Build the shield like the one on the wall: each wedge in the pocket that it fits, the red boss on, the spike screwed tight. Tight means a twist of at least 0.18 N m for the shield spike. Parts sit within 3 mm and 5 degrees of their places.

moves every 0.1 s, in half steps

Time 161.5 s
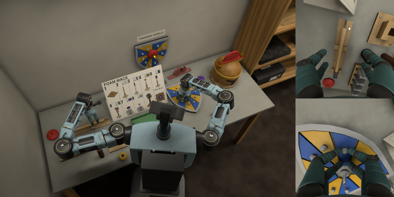C556 R562870495500600500404500528013t519486631i519515631m481512630r481488630e609792439 L407846444500600501555500417086t519551631i519449631m481449631r481551631e393792368

Ri500498500
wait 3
Rt500498500i500501500m500503501r500497501
Rt500496500i500504500m500506501r500494501
Rt500496500i500505500m500506501r500493501
hold
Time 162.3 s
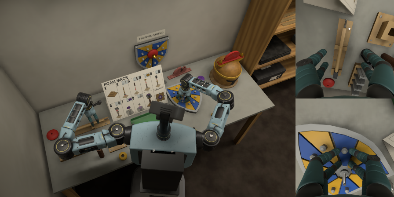C556 R562870495500600500404500528020t519482631i519518631m481517631r481484631e609792439 L407846444500600501555500417086t519551631i519449631m481449631r481551631e393792368

Rm500504500r500495500
R504486497e497488501 L497498496500488500500e497500501
R505460498r500497500 L487498496500466500500
R521426493500504500500m500501500r500499500 L477498493500434500500
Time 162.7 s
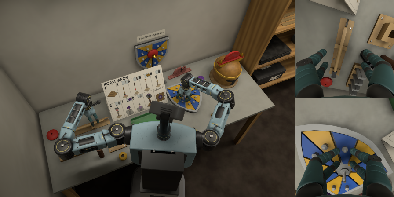C556 R562867495500600500404500528022t519481631i519519631m481520631r481480631e609791439 L406846444500600501563500422086t519551631i519449631m481449631r481551631e393792368

R548398483500512500500r500501500 L467498490500402500500
R586392471500522500500m500499500 L463498489500376500500e503502490
R620402459500528500500 L461498490500360500500e504504487
R647424449498532499500 L459498489501352503500e503506488
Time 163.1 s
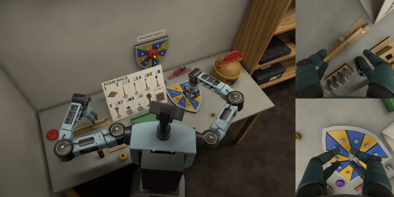C556 R573853492500600501407500536022t519481631i519519631m481519631r481481631e619784432 L401846442501600501594500467086t519551631i519449631m481449631r481551631e394792366

R660448445498534499500 L458498491499350502500
R659466444498532499500 L458498491499350502500
R647480449498530499500e566504410 L458498491500348500500e504494495
R628490456498526499500e549502422 L458498491501348503500e500500496
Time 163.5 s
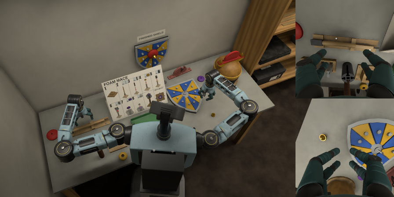C556 R597846485500600500414500552022t519481631i519519631m481519631r481481631e633783417 L394845441500600500589500546086t519551631i519449631m481449631r481551631e394792364

R607494463498522499500e536508440 L458500491501348503500e504500495
R584498470498518499500e525508452 L458500491499348502500e499502497
R565498476498512499500 L456500490500348500500e501500498
R546500483 L458500491500348500500e500500500
